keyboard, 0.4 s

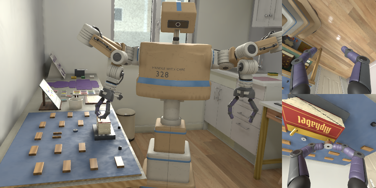R -185 409 1234, -29 94 -18, 55 1 -83, 19, tips 0 -20 130, 0 16 131. L 475 367 1181, 0 100 0, 80 0 -60, 68, tips 0 43 146, 0 -42 147. Base. Camera 518, 1 22 97, 100 -3 0

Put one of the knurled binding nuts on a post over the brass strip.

R> d1 f9 x16
